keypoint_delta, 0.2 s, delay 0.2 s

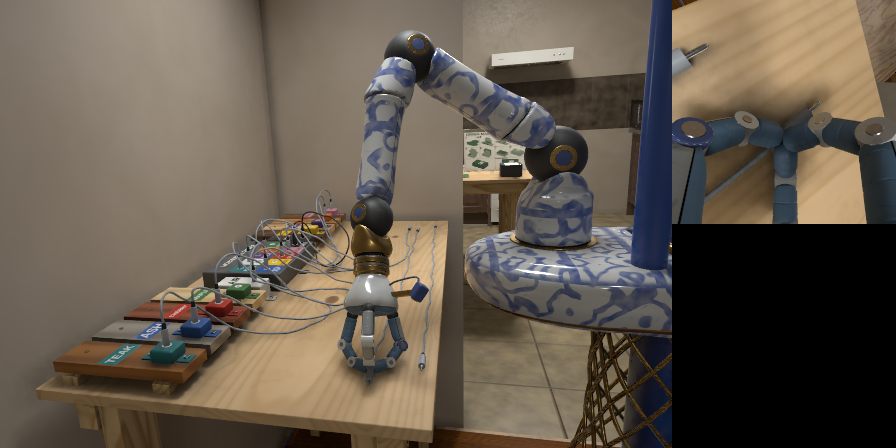R 29 390 652, -8 84 -54, -92 -27 -28, 3, tips 0 -10 133, 7 4 129, -8 6 133. Base. Camera 395, -1 23 97, 100 6 0

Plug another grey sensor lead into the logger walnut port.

R500487499495499500503502502t500505497i499500501m505496497 B500500500
